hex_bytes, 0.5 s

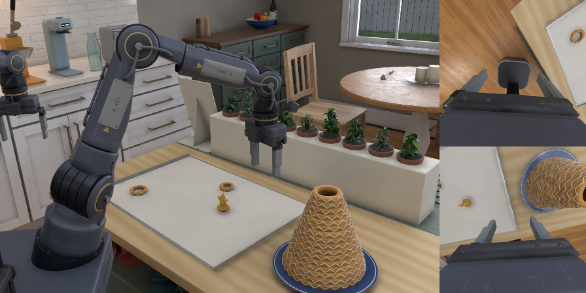R 98 487 1065, 0 100 0, 56 0 -83, 74. L -610 453 1277, 0 100 0, 100 0 8, 110. Base. Camera 728, -2 37 93, 100 4 0

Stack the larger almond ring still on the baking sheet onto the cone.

65222B93B800800800533800800800800800800000800800800
